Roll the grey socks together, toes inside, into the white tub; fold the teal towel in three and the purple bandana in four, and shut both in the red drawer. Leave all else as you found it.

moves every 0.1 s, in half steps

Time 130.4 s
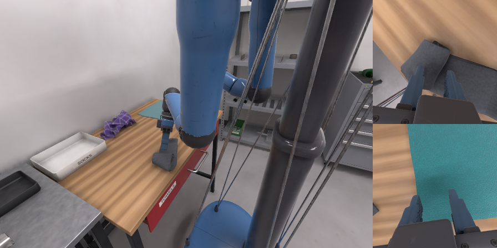C530 R497598480470594516547500588044e571561417 L469616399479590461492538592041e505561346

L505476482518500495520
L505484456534504490500
L505484440554510492512
L507484432564512493500
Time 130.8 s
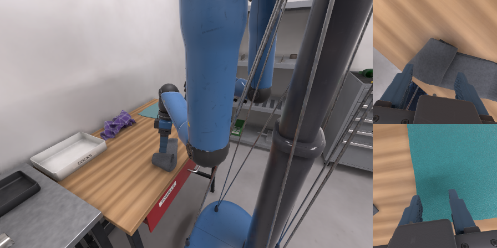C530 R496598480470594516547500588044e571561417 L470612392483598488497512599070e512562326

L508482434564512493500
L506482446552508496500
L505486466537506498500
L502492485522504501500
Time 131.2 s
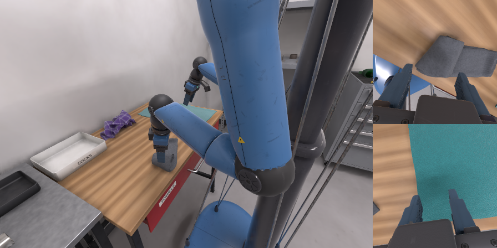C530 R497598479470594516547500588044e571561417 L472608380489596527504473596070e533555307

hold
hold
hold
hold
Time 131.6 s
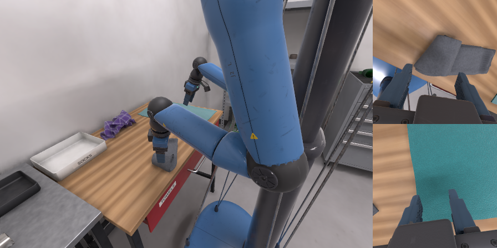C530 R497598480470594516547500588044e571561418 L471608380488594531504470595070e536554306

L501500497
L498502501504500500509
L495512508518506503500
L491522515533512507515
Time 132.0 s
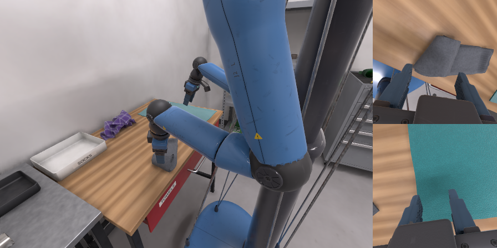C530 R497598480470594516547500588044e571561417 L471609380489592536506464593071e539553307

L486530519545514512500
L486534519553516513500
L487534520542512511500
L491536523525506503500
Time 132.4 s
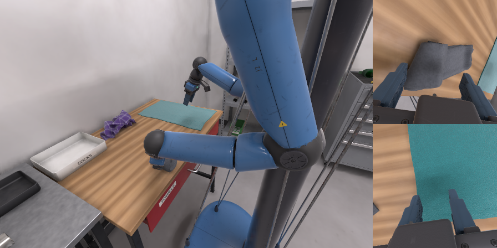C530 R497598479470594516547500588044e571561417 L468616384488574566519436575085e547552317

L496534519510502496500
L500526514501500494478
L500518507498500497500
L500516504499500498460
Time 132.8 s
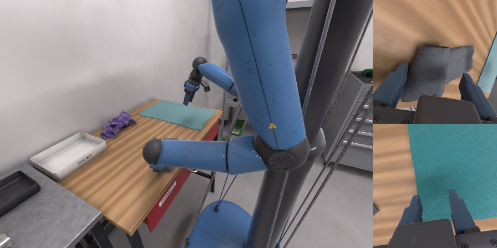C530 R497598479470594516547500588044e571561417 L468621387490572569518433572083e544554318

L500522504500500500460
L499520506502500499460
L499516506502500499466
L499512503502500499490
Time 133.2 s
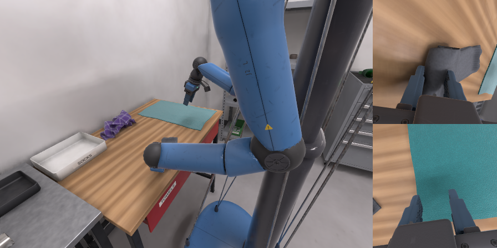C530 R497598480470594516547500588044e571561417 L468625388491572569518433572027e542555318

L502512499500500500490
L501512497501500502490
L500514496498500501490
L498516494497500499490
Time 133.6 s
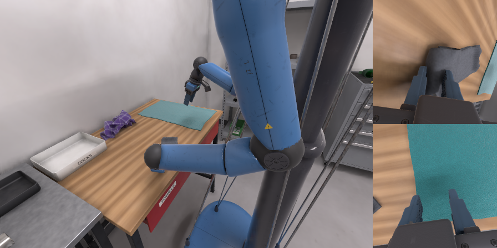C530 R497598480470594516547500588044e571561417 L468626389490571570518432571027e542555319

L500516493497500499490
L500508500499500498493
L501506502497500499494
L500508500497500502492
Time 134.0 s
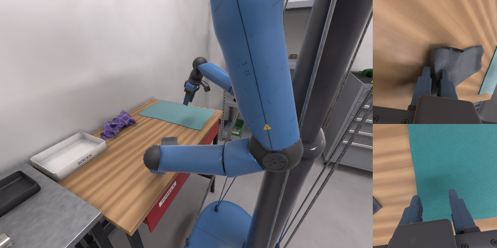C530 R497598480470594516547500588044e571561417 L468627388491572569517433572013e542555319

L500508500498500501494
hold
hold
hold
hold
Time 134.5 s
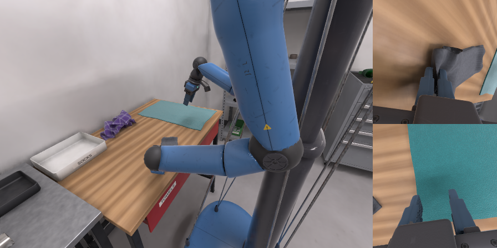C530 R497598480470594516547500588044e571561417 L468627388491572569517433572009e542555319

L499494503489498502500
L500484507479498501500
L500470512469496500500
L501460513461494501500
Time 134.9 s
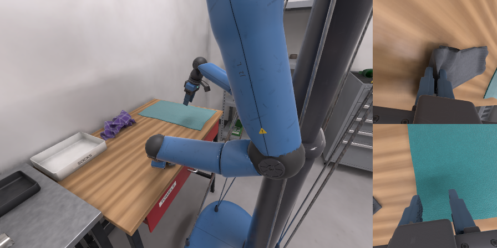C530 R497598480470594516547500588044e571561417 L468624389490581558516443581008e539555313

L500460519454490503500
L500466526450488503500
L499474532444486502500
L499482536440484502500
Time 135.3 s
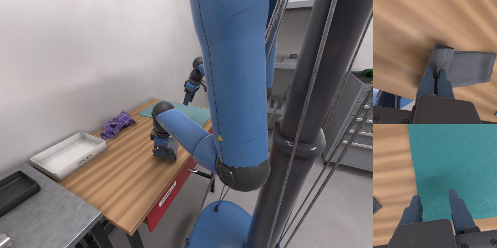C530 R497598479470594516547500588044e571561417 L469617394483596524510478597008e521559313

L500490538439484501500
L502498537443484500500
L502510537448486500500
L502520537451488498500
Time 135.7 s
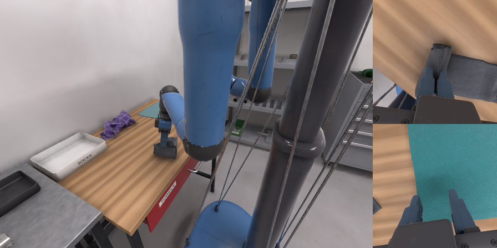C530 R497598480470594516547500588044e571561418 L469616403481596480499520598008e506562339

L499522536454488498500
L498522534457488499500
L500518531464490499500
L502512522473494498505
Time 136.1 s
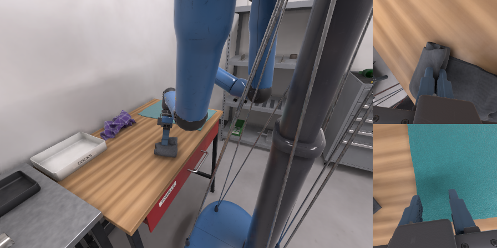C530 R497598480470594516547500588044e571561417 L469621410484585449490550586008e499556365

L502504511486496500500
L500500504497498499519
L501498502
L499494503502500499520
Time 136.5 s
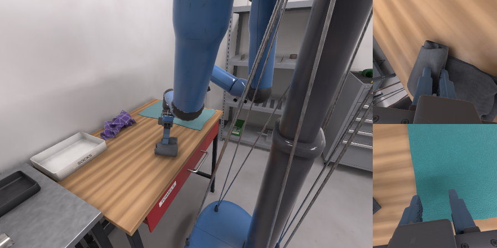C530 R497598480470594516547500588044e571561417 L469621412485581444489555583020e498553371

L499484513509502504500
L498474523517504508500
L500464526523506509500
L501460523524506508512
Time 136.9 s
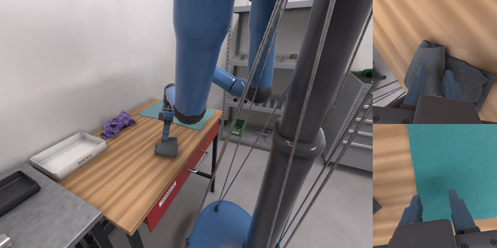C530 R497598480470594516547500588044e571561417 L469616417480586454489545589028e500555367

L503470505521504503500
L505484482518502498512
L506492461527504495500
L507494448541508493512
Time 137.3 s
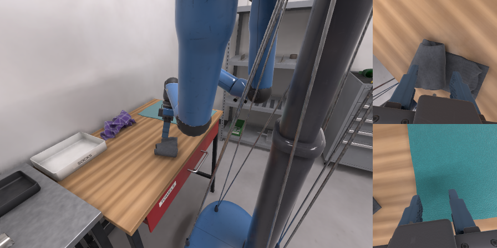C530 R497598480470594516547500588044e571561417 L470611414480593471492528596052e503560354

L510494437550510492500
L512490433552510493505
L513488435552510493500
L512488440549510495500
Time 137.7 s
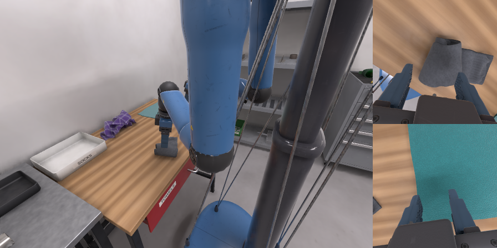C530 R497598479470594516547500588044e571561417 L472609400485598510500490600069e513562322

L510490456537508495500
L506492472525504498500
L501496487513502499500
hold
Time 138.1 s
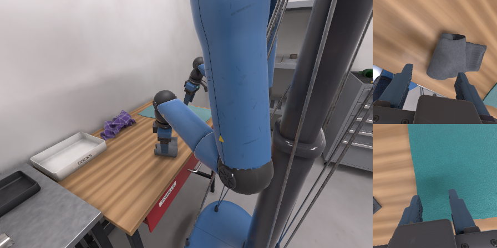C530 R497598479470594516547500588044e571561417 L473607393488595531504470595069e524558309

hold
hold
L495512510514506503505
L491526523530512507508
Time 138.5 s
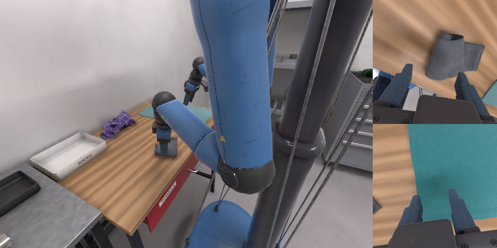C530 R497598480470594516547500588044e571561417 L473609394489593535506466594069e526557309

L486538535546518509500
L483544541551522510500
L485544536538514504500
L492540529519506497500
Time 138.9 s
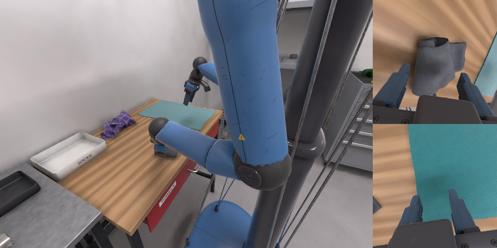C530 R497598479470594516547500588044e571561417 L470618402491577563519439577077e531557311

L497532521507502496500
L500524514500502496481
L502516506
L501516502499500498462
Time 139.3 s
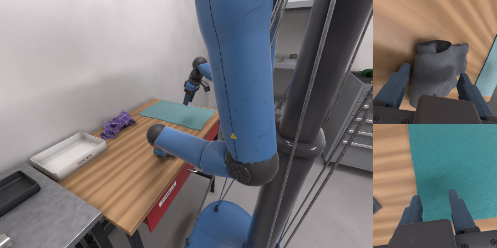C530 R497598479470594516547500588044e571561417 L469622405495576565519437575077e529558313

L502520503
L502520506502500499460
L498516508503500501465
L499514506503498501490
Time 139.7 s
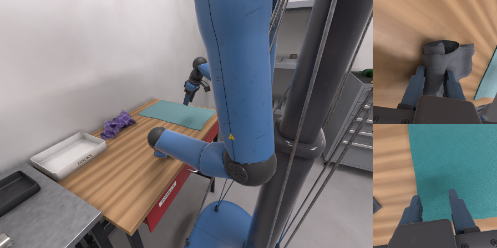C530 R497598479470594516547500588044e571561417 L470626405495576564519437576025e528558314

L500510500502498499490
L502510496500500500490
L502514496498500501490
L501516494497500499490
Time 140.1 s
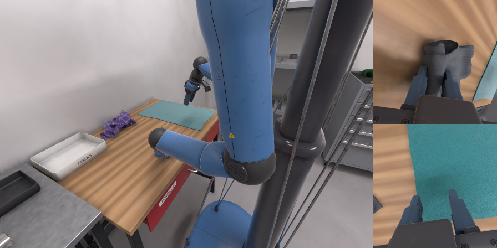C530 R497598480470594516547500588044e571561418 L470626406494575566518436575025e527558314

L501514494499500498490
L502508499499502498492
L502510499497502499491
L501510497497500499491
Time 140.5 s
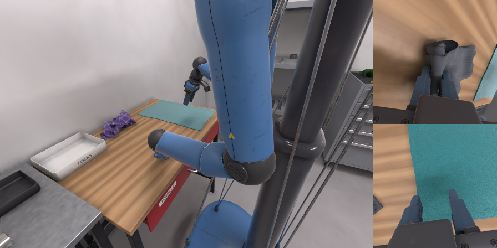C530 R497598480470594516547500588044e571561417 L470627406495575566518436575018e528558314

L501510497497500499491
L500508500498500501493
L500508500498500501493
L500508500497500499493
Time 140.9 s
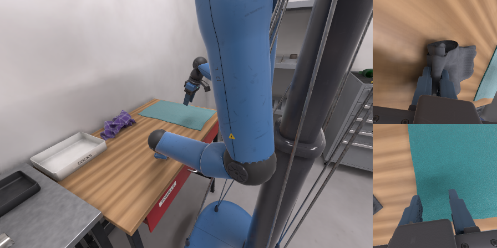C530 R497598479470594516547500588044e571561417 L470627405494575566518436575014e528558314

hold
hold
hold
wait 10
L502506499
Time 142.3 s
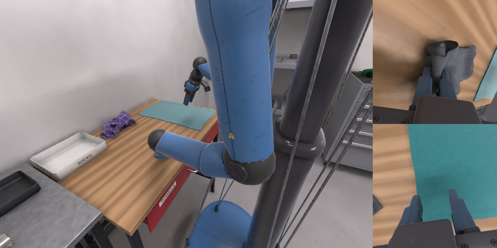C530 R497598479470594516547500588044e571561417 L470627406495575566518436575014e528559315

L501498502490500504500
L502488506482498505500
L503470512471496507500
L502452518464492511500
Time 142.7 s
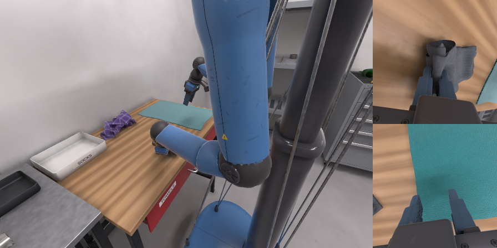C530 R497598480470594516547500588044e571561417 L470624407491582556519446582013e524559313

L493436519465490512500
L485428517468490513500
L473420513474492512500
L464416511480494513500
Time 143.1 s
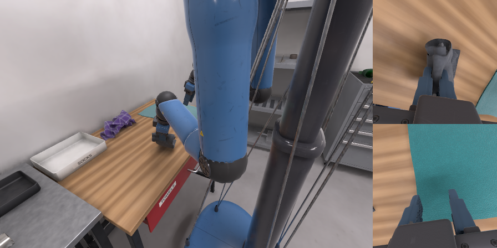C530 R497598480470594516547500588044e571561417 L467608411479591535517468593013e515561319

L459414510484494512500
L456414509487494513500
L449418506487494513500
L443428503487496513500
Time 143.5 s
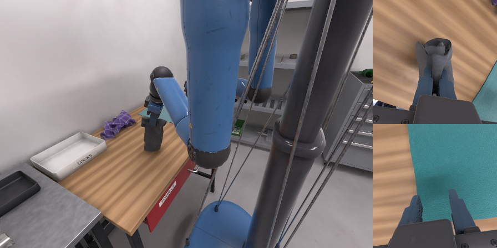C530 R497598480470594516547500588044e571561417 L457590413469592524515480597013e509562331

L423448499489502512500
L403470493492508510500
L388486488495510510500
L379496484496512512500
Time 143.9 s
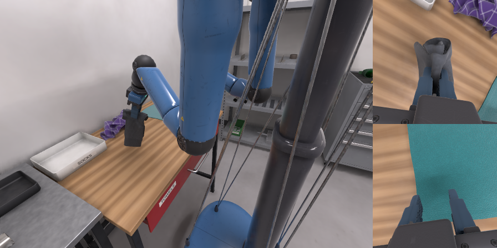C530 R497598480470594516547500588044e571561417 L437582412462590520521487597013e502562341

L376500484496514509500
L374500485496514509500
L374500485495514510500
L374500485496512512500
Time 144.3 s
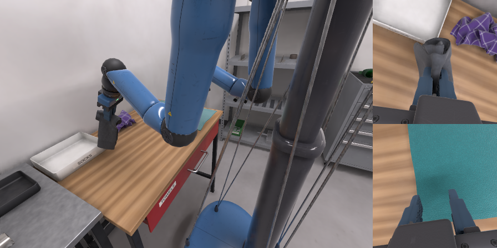C530 R497598480470594516547500588044e571561417 L410582409459588522531491595013e490559348

L376498484498512511500
L377500485496514509500
L376500484496514509500
L379502484498514511500
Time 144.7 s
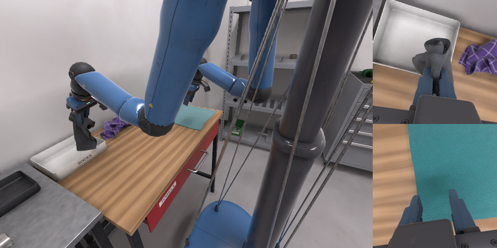C530 R497598480470594516547500588044e571561417 L382582406455586524540496591013e475554353

L395512488496512509500
L416528491498510508500
L448550493499506506500
L475568494
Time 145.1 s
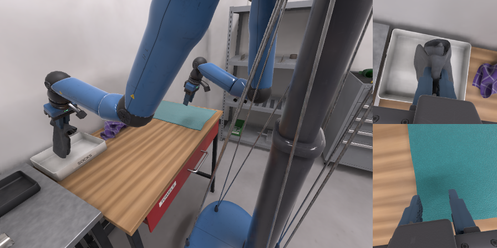C530 R496598480470594516547500588044e571561417 L364588404453584525547500588013e463547354

L489572490
L491568482501502502500
L488562474
L484556467
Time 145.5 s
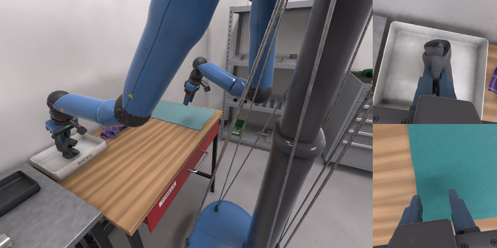C530 R497598480470594516547500588044e571561417 L361603400452584526547500588013e462547353

L485550469498498501500
L489548476495496503500
L497542492487492506500
L506534510482488509500
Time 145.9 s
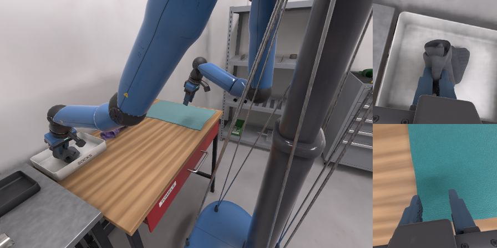C530 R497598479470594516547500588044e571561417 L358614395450584521544504590013e459545353

L513526525477484512500
L518524531475482513500
L518522531475482513500
L515518528477484512500
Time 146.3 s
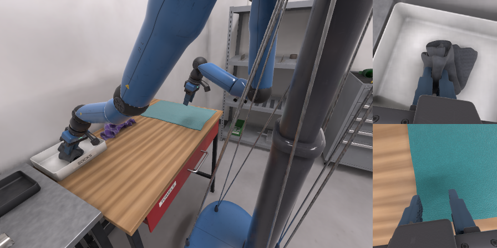C530 R497598480470594516547500588044e571561417 L361620401441580499531524592013e459542363

L510514520482488509500
L507508512489492505510
L507502507494496502500
L504500502498498501518
